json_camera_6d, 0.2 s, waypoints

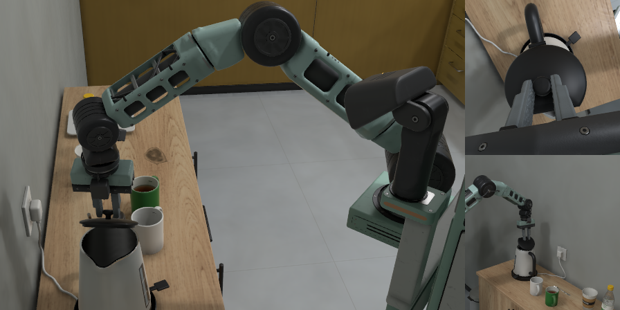R -250 111 1232, -4 74 67, 100 4 1, 23. Camera 1045, 4 -84 -54
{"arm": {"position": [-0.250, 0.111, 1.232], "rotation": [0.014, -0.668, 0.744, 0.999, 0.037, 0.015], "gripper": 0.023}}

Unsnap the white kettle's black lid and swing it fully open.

{"arm": {"position": [-0.249, 0.088, 1.245], "rotation": [0.009, -0.565, 0.825, 0.999, 0.033, 0.011], "gripper": 0.000}}
